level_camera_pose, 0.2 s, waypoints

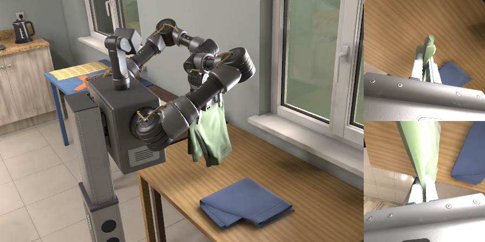R 7 753 1581, -11 99 8, 83 13 -54, 8. L 117 752 1748, 6 100 7, 84 -1 -54, 9. Base. Camera 1836, -3 43 90, 100 8 0
R502688645489599508583513446008 L529688687506600507584499446009 B500500500

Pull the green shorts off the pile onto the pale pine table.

R496689654486598512578518441005 L527689694508600505580497440005
